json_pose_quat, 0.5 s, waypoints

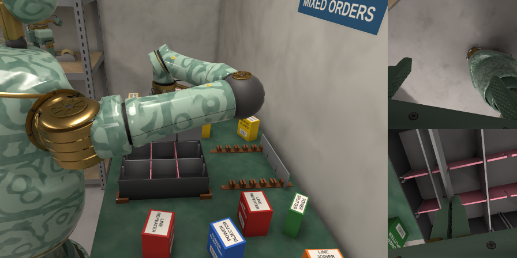R 428 -109 132, 0 0 -100, -65 -76 0, 2. L 339 461 231, 0 0 -100, 0 -100 0, 110. Base. Camera -82 -654 558, 67 56 -49, 66 -75 5
{"right": {"position": [0.428, -0.109, 0.132], "rotation": [0.002, 0.939, -0.344, 0.001], "gripper": 0.002}, "left": {"position": [0.339, 0.461, 0.231], "rotation": [0.000, -1.000, 0.000, 0.000], "gripper": 0.110}, "base": [0.000, 0.000, 0.000]}

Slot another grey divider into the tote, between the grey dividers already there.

{"right": {"position": [0.425, -0.106, 0.127], "rotation": [0.000, 0.935, -0.355, 0.000], "gripper": 0.000}, "left": {"position": [0.339, 0.461, 0.232]}, "base": [0.000, 0.000, 0.001]}
